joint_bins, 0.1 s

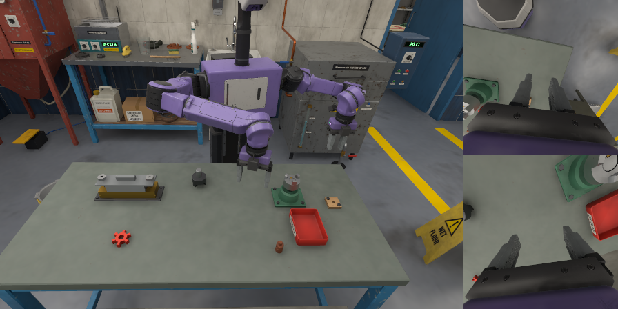R joints 108 29 74 89 -44 -100 120, 533 -100 142, 1 0 -100, 53 84 1, 84. L joints 59 70 132 121 38 134 162, 425 300 147, 0 0 -100, 25 97 0, 34. Torso joints 753. Base. Camera 1123 -362 722, -77 24 -59, 27 96 3

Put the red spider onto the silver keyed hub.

128 140 127 131 125 127 123 228 127 128 128 128 128 127 128 94 129 128 128 128
